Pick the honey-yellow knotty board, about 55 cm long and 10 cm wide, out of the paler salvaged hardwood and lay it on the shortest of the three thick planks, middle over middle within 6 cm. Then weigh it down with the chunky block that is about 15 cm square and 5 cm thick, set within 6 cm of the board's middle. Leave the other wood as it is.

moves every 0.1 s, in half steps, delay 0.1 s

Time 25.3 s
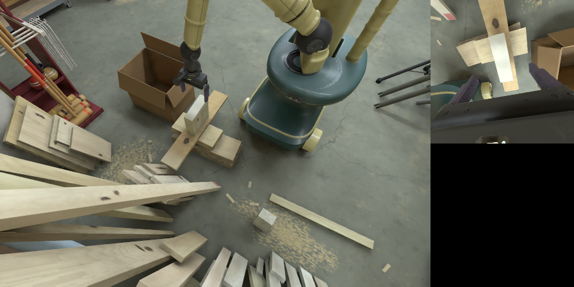C560 R477687420499600499412500548110e504555429

hold
hold
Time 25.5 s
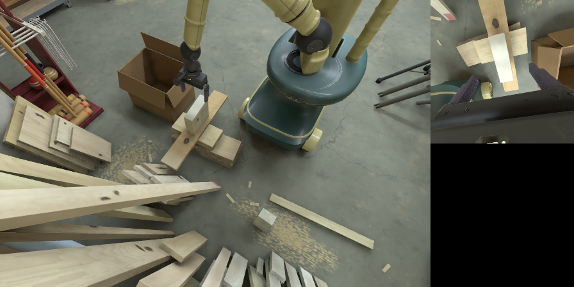C560 R477687420499600499412500548110e504555429

done
